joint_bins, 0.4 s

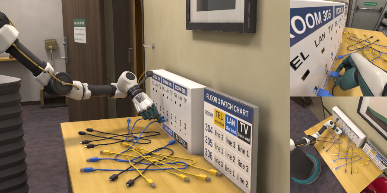R joints 37 13 46 -38 -78 134, 561 -502 72, 45 -30 -84, -56 -83 0, 3, tips 16 34 124, 17 59 125, 7 45 62, -10 43 56, -22 42 51. Torso joints 444. Base. Camera -635 -1648 496, 68 70 -19, 71 -70 -2

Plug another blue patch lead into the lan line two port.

139 127 110 125 131 135 0 128 128 128 128 128 128 128 128 128 128 128 128 128 128 128 128 128 128 128
